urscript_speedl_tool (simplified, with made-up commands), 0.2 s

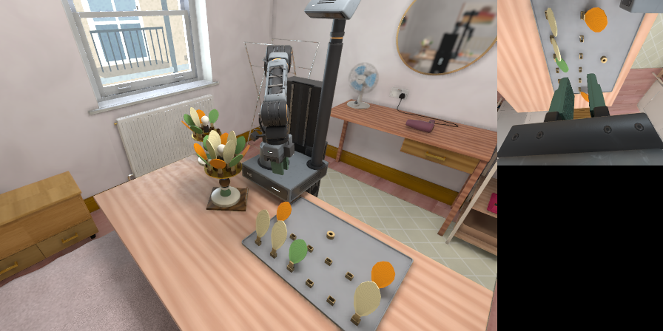R 99 441 670, 14 99 -1, 55 -7 83, 22. Base. Camera 1573, -1 54 84, 100 1 0

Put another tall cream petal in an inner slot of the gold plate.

speedl(in_tool([-0.215, -0.058, 0.084, 0.14, 0.01, 0.05]), a=5)
rq_move(195)
set_base([0.000, 0.000, 0.00])
